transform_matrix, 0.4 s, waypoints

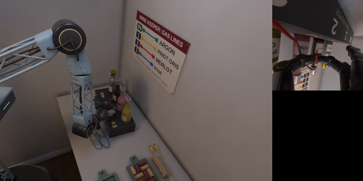R 620 381 130, 40 89 -22, -91 38 -12, 6, tips 0 -19 157, 30 95 176, 0 10 161, -30 95 177. Base. Camera 677 -432 942, 10 76 -64, 99 -3 12
matrix: 0.025 -0.915 0.403 0.620 -0.248 0.385 0.889 0.381 -0.968 -0.122 -0.218 0.130; gripper: 0.006; thumb: 0.000 -0.019 0.157; index: 0.030 0.095 0.176; middle: 0.000 0.010 0.161; ring: -0.030 0.095 0.177
base: 0.000 0.000 0.000

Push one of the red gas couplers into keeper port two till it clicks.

matrix: 0.009 -0.916 0.400 0.621 -0.228 0.388 0.893 0.374 -0.974 -0.099 -0.206 0.106; gripper: 0.000; thumb: 0.000 -0.012 0.154; index: 0.030 0.094 0.177; middle: 0.000 -0.001 0.154; ring: -0.030 0.094 0.177
